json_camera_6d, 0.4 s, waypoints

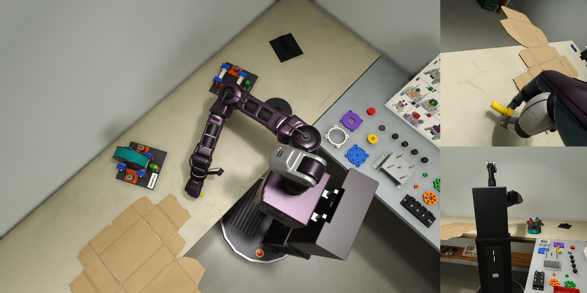R -92 192 1264, 1 29 96, -38 88 -26, 2, tips 13 30 104, 14 51 105, 6 37 54, -8 33 49, -18 33 44. Base. Camera 1305, -1 -29 -96
{"arm": {"position": [-0.092, 0.192, 1.264], "rotation": [0.923, 0.366, -0.117, -0.384, 0.884, -0.265], "gripper": 0.002, "thumb": [0.013, 0.030, 0.104], "index": [0.014, 0.051, 0.105], "middle": [0.006, 0.037, 0.054], "ring": [-0.008, 0.033, 0.049], "little": [-0.018, 0.033, 0.044]}, "base": [0.000, 0.000, 0.000]}

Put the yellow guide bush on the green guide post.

{"arm": {"position": [-0.091, 0.187, 1.248], "rotation": [0.920, 0.373, -0.119, -0.391, 0.882, -0.262], "gripper": 0.000, "thumb": [0.014, 0.046, 0.098], "index": [0.015, 0.036, 0.100], "middle": [0.006, 0.038, 0.052], "ring": [-0.008, 0.035, 0.048], "little": [-0.018, 0.034, 0.043]}, "base": [0.000, 0.000, 0.000]}
